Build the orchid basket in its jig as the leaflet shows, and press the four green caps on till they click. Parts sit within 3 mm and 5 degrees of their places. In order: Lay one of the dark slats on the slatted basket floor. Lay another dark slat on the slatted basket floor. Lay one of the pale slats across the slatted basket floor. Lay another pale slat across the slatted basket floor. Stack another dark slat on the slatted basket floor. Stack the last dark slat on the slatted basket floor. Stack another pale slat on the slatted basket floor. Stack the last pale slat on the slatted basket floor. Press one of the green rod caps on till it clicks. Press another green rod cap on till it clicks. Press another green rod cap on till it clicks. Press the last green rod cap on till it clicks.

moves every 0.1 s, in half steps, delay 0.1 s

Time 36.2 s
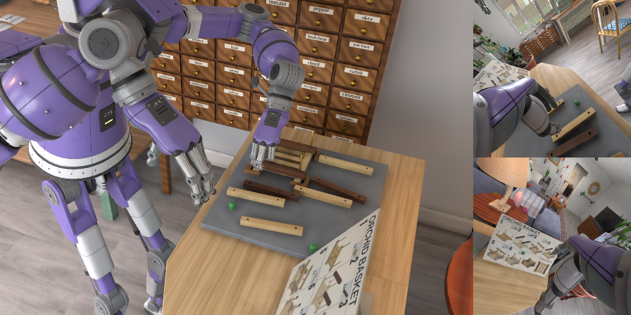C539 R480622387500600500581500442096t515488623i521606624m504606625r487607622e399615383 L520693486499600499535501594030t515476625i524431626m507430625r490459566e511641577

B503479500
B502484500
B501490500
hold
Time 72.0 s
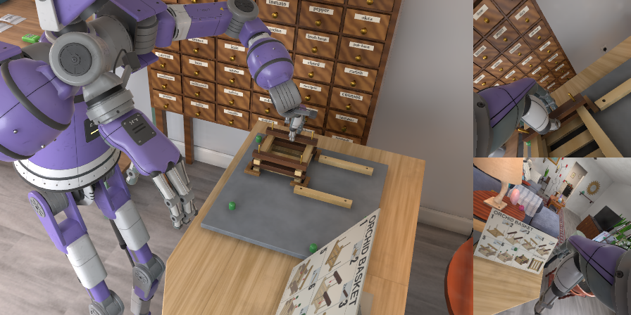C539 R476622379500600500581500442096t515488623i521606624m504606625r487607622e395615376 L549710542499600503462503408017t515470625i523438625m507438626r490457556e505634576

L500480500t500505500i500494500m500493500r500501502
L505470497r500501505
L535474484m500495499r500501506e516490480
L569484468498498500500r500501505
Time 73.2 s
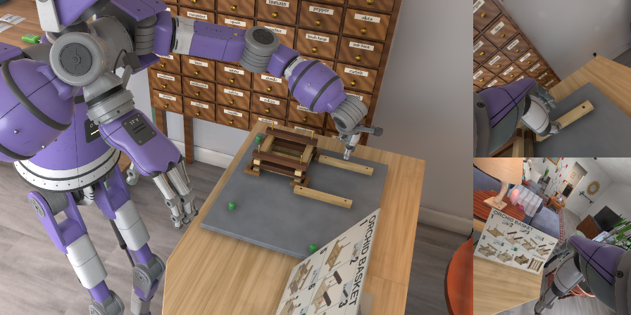C539 R476622379500600500581500442096t515488623i521606624m504606625r487607622e395615376 L588713524499600500464500407029t515475625i524431625m506431625r490459566e518642538

L500502502500500498500
hold
hold
hold
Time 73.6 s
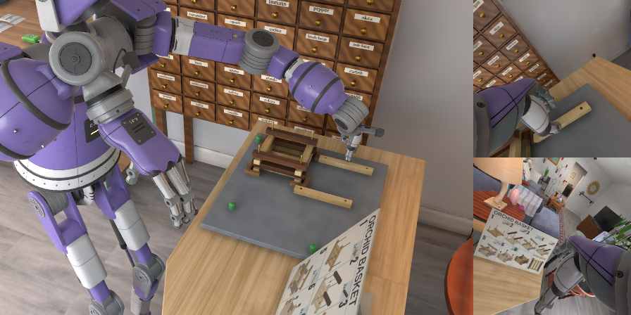C539 R476622379500600500581500442096t515488623i521606624m504606625r487607622e395615376 L589713524500600500464500407029t515475625i524431625m506431625r490459566e518642538

hold
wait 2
L502518500
L502536498e498514480
L502540498e497516478
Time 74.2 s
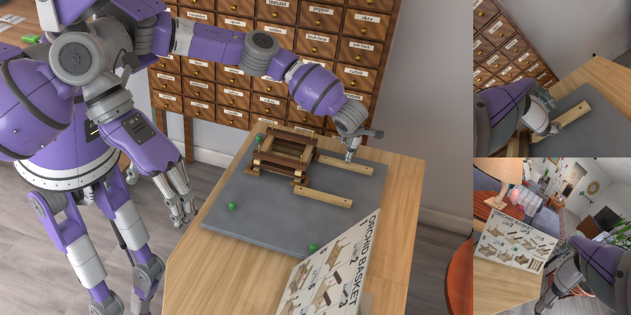C539 R476622379500600500581500442096t515488623i521606624m504606625r487607622e395615376 L589717524500600500464500407029t515475625i524431625m506431625r490459566e518644536

L502530500e497514484
L500522500e495512489
L500514500e496508493
L500508500e497504497
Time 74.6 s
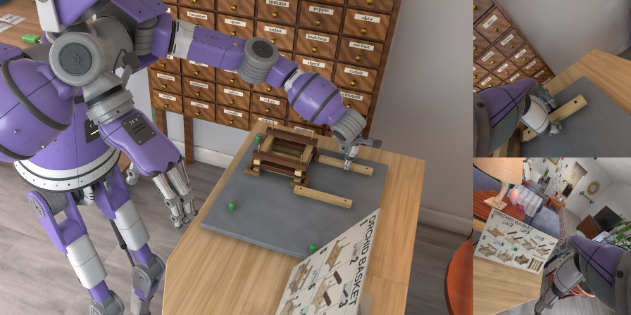C539 R476622379500600500581500442096t515488623i521606624m504606625r487607622e395615376 L589722524500600500464500407029t515475625i524431625m506431625r490459566e517646533

Le498502498
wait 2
Lt500496500i500502500m500502500
Lt500494500i500505500m500505500
hold
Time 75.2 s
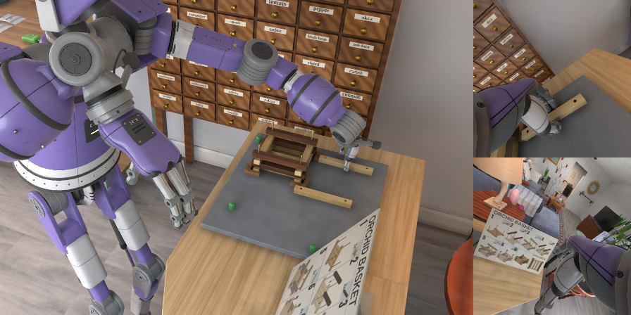C539 R476622379500600500581500442096t515488623i521606624m504606625r487607622e395615376 L589723524500600500464500407026t515473625i524432625m506432625r490459566e517646532

Lt500495500i500505500m500505500
Lt500495500i500505500m500505500
Lt500495500i500505500m500505500
Lt500499500i500501500m501500500
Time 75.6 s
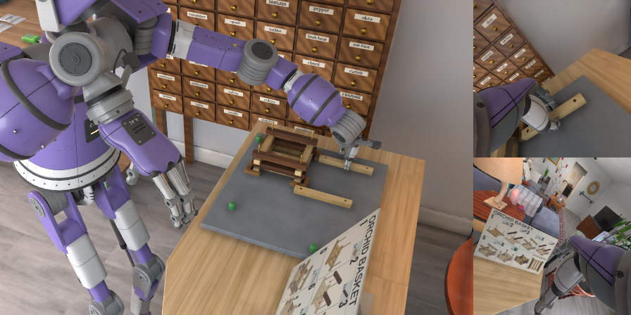C539 R476622379500600500581500442096t515488623i521606624m504606625r487607622e395615376 L589722524500600500464500407015t515468625i524438626m506438626r490459566e517646532

Lt501493498i500502499m500502499r500500499
Lt501487496i499505498m500504498r500500497
Lt502484494i499507497m499507496
L500496500m500507497r500500497
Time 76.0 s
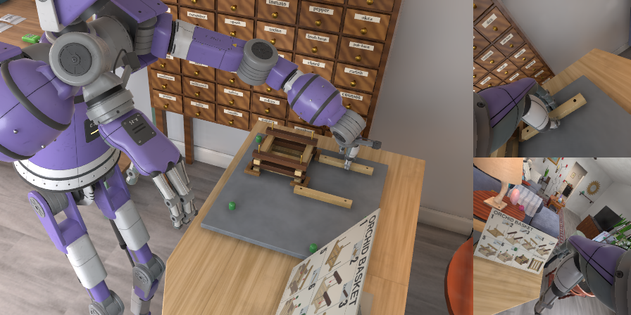C539 R476622379500600500581500442096t515488623i521606624m504606625r487607622e395615376 L589722524500600500464500407013t515466624i524438625m506438625r490459564e517646532

L498474500500502500500t501485495i499509498m500508497r500500497
L498446498500504500500
L491418498500514500500r500500497
L482402500500526500500
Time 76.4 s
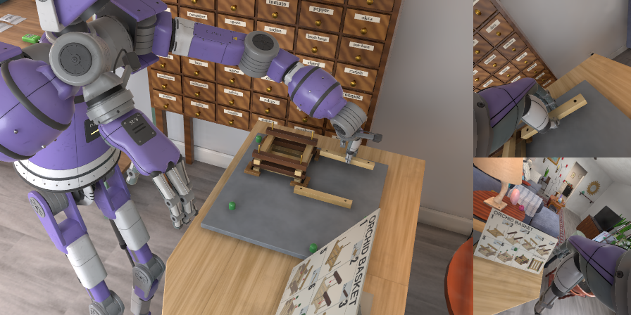C539 R476622379500600500581500442096t515488623i521606624m504606625r487607622e395615376 L588715523500600500462500408013t515467624i524439626m507438625r490459561e518643537

L471410500500540500500t502485495i498507497r500499497
L463436498500552502500
L458462497500558502500e474468586
L458482495498560502500r500499498
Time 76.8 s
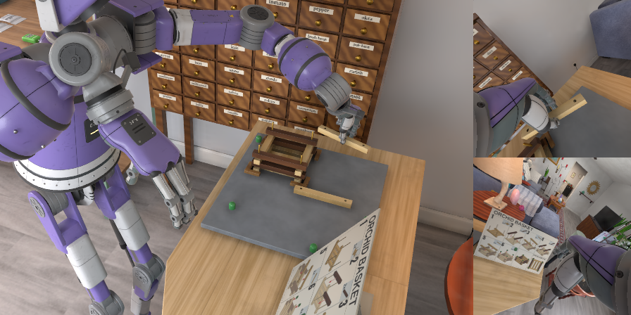C539 R476622379500600500581500442096t515488623i521606624m504606625r487607622e395615376 L580697523501600500430501429013t515467624i523439625m507438625r490458558e514631560

L458494495498558502500
L458494497500560500500
L458496497500560500500
L456498497498560502500
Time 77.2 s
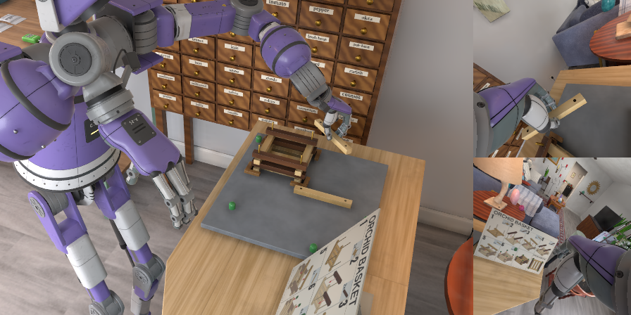C539 R476622379500600500581500442096t515488623i521606624m504606625r487607622e395615376 L573696522501600501408501461013t515467624i523439625m507438625r490458556e508630571

L458498495498558502500
L458496497498558500500
L458496497500560500500
L460498497500556500500
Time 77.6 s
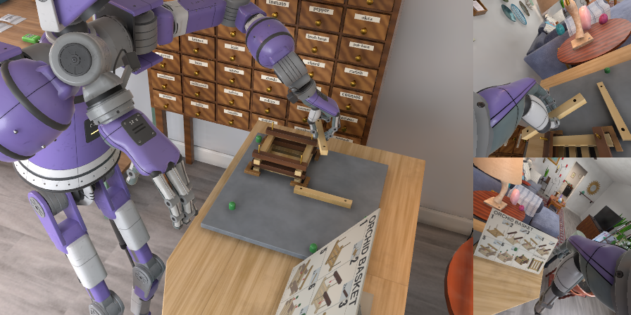C539 R476622379500600500581500442096t515488623i521606624m504606625r487607622e395615376 L562695521501600500401501510013t515467624i523439625m507438625r490458556e497628586

L469498497498546500500
L477498499498532502500
L487498499500518502500
hold
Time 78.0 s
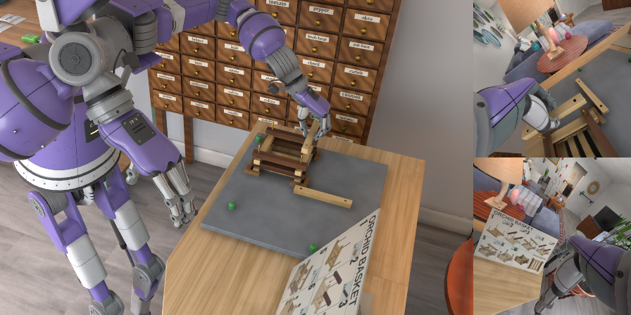C539 R476622379500600500581500442096t515488623i521606624m504606625r487607622e395615376 L557694521500600500407500536013t515467624i523439625m507438625r490458556e493628590

L500500500498500500500
hold
hold
hold
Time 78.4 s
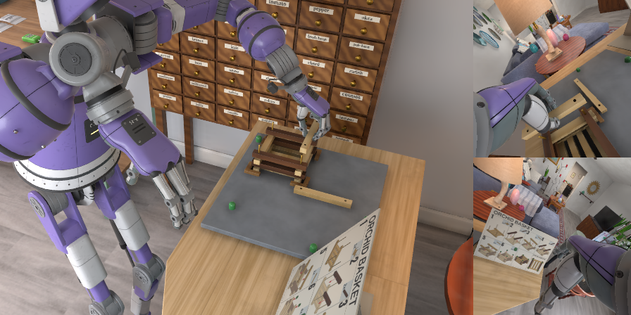C539 R476622379500600500581500442096t515488623i521606624m504606625r487607622e395615376 L557694521500600500407500536013t515467624i523439625m507438625r490458556e492628590

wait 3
L494510501501498496500
L490520502500498492500
L490522502
L496518501
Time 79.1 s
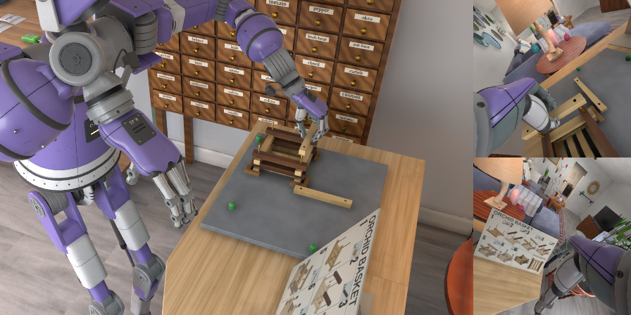C539 R476622379500600500581500442096t515488623i521606624m504606625r487607622e395615376 L556697521504600500406503535013t515467624i523439625m507438625r490458556e492628591

L500516500
L500516500
L500516500
L500520500
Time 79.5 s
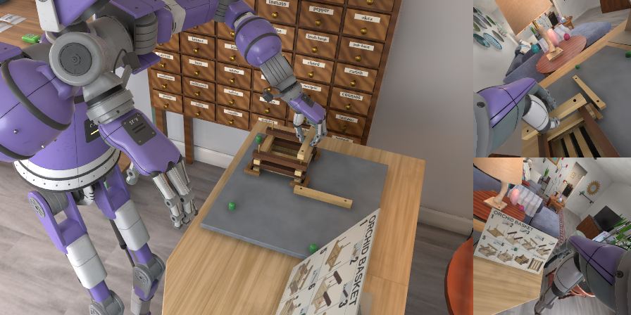C539 R476622379500600500581500442096t515488623i521606624m504606625r487607622e395615376 L555701521504600500406504535013t515467624i523439625m507438625r490458556e493629590

L500528500
L500534500
L500522500t503485496m499508497r500499499
L500508500
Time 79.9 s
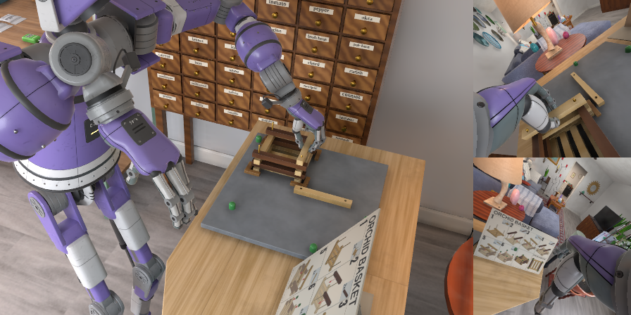C539 R476622379500600500581500442096t515488623i521606624m504606625r487607622e395615376 L555707521504600500406503535013t515467624i523439625m507438625r490458556e494630589

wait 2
Lt502489497i500505499m500506498
L500500500t501496499i500502499m500502499
Lt500501500i500499500m500499500
Lt500501500i499499500m500499500
L500496500t500502500i499498500m500498500
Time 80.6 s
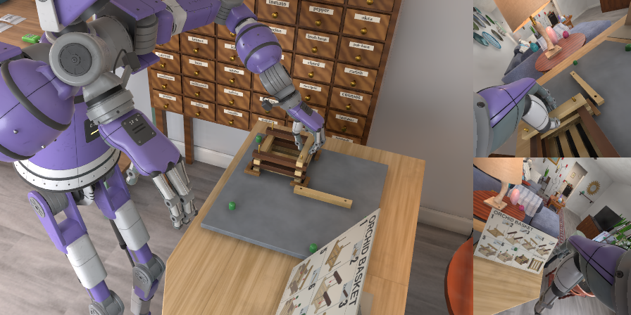C539 R476622379500600500581500442096t515488623i521606624m504606625r487607622e395615376 L555707521504600500406504535015t515468625i524437625m506437625r490457555e494630589

L500492500t500502500i500498500m500498500
L500480500t500507500i500494500m500494500r500501502
L502470498500496500500m500495500r500501505
L505470487500482500500i500497500r500501505
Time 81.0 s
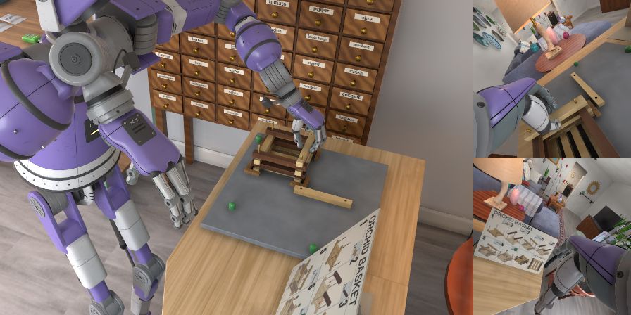C539 R476622379500600500581500442096t515488623i521606624m504606625r487607622e395615376 L555704521504600500406504535024t515472625i523433625m506433625r490457556e493629589

L509474475500466500500r500501505
L513482466498454500500r500501505
L514490460498446500500r500501505e553502441
L515496458500444502500r500501504
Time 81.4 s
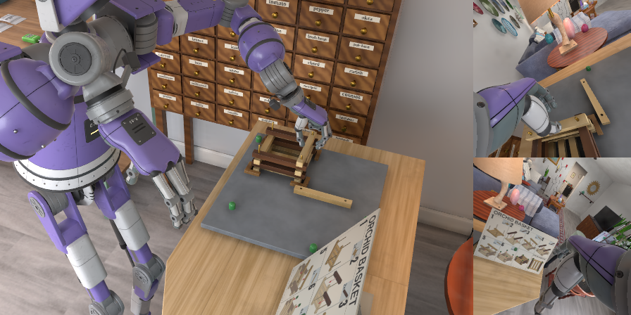C539 R476622379500600500581500442096t515488623i521606624m504606625r487607622e395615376 L558699514503600499400503503029t515475625i523432625m506431625r490459564e501630581

L515498458500442502500
L514514460500442502500
L515522458500442500500
L515528458500444500500
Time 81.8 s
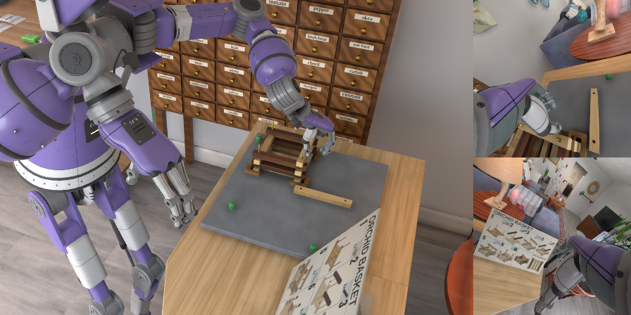C539 R476622379500600500581500442096t515488623i521606624m504606625r487607622e395615376 L561701505502600500408502460029t515476625i523432625m506431625r490460566e512632564

L513530458500444502500e532518405
L513530458500444502500e525520402
L515530458500442500500e517524402
L514532460500444500500
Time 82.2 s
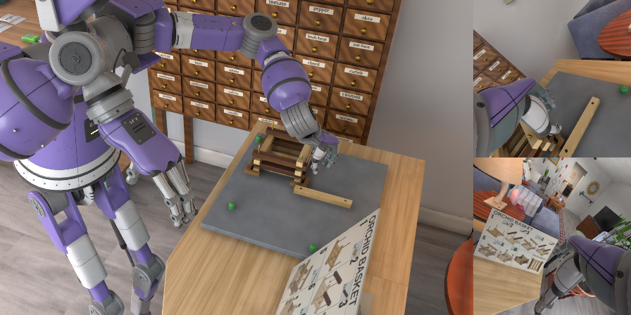C539 R476622379500600500581500442096t515488623i521606624m504606625r487607622e395615376 L564707497501600500429501429029t515476625i523432625m506431625r490460566e517636548

L514528462500446500500
L511524469500456500500
L507518476500468500500
L504508489500484500500
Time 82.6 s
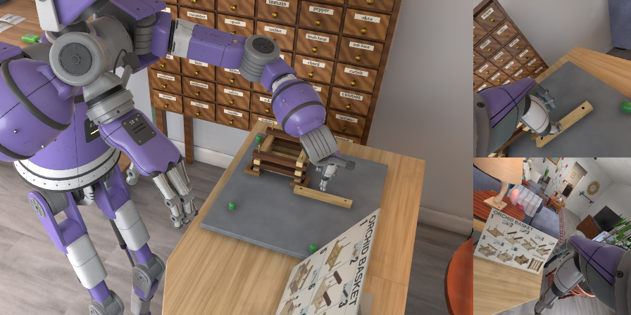C539 R476622379500600500581500442096t515488623i521606624m504606625r487607622e395615376 L567713489500600500462500408029t515476625i523432625m506431625r490460566e518643526

hold
hold
hold
hold
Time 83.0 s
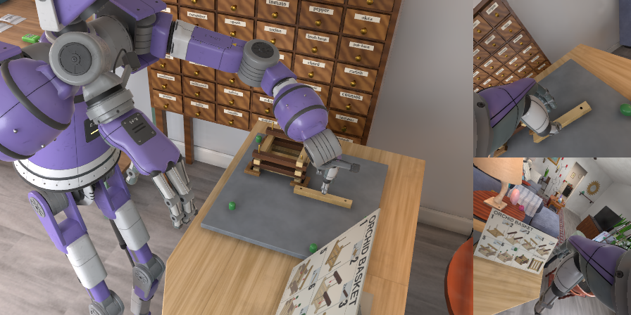C539 R476622379500600500581500442096t515488623i521606624m504606625r487607622e395615376 L567713489500600500464500407029t515476625i523432625m506431625r490460566e517643525

hold
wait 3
L502518500
L502536498
L500540498
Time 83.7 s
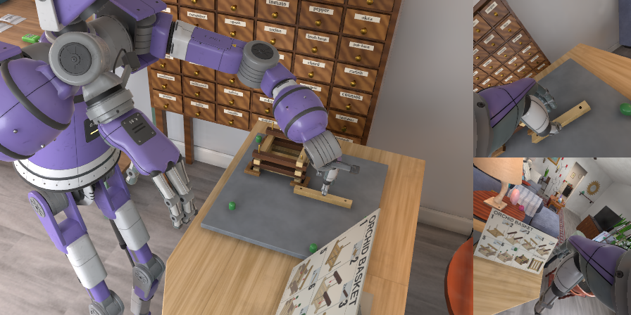C539 R476622379500600500581500442096t515488623i521606624m504606625r487607622e395615376 L567717489500600500464500407029t515476625i523432625m506431625r490460566e517645523

L500530498
L500522500
L500514500
L500508500
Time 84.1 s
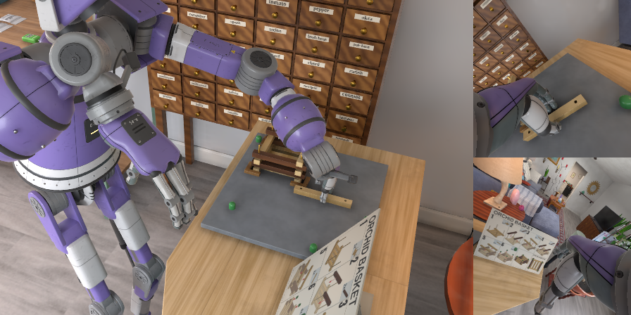C539 R476622379500600500581500442096t515488623i521606624m504606625r487607622e395615376 L567722489500600500464500407029t515476625i523432625m506431625r490460566e516648522

L500504500
hold
hold
Lt500494500i500505500m500505500
hold
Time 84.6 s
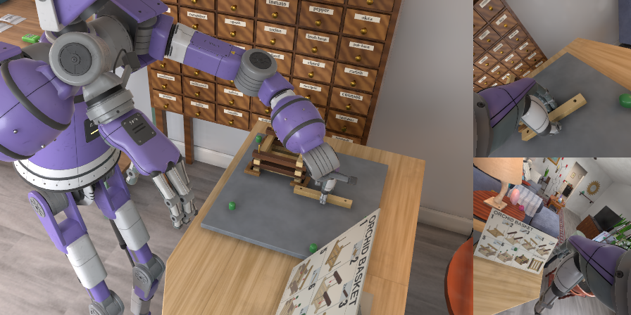C539 R476622379500600500581500442096t515488623i521606624m504606625r487607622e395615376 L567723489500600500464500407027t515475625i523432625m506432625r490460566e516648521

Lt500494500m500505500
Lt500495500i500505500m500506500
Lt500495500i500505500m500505500
Lt500495500i500505500m500506500
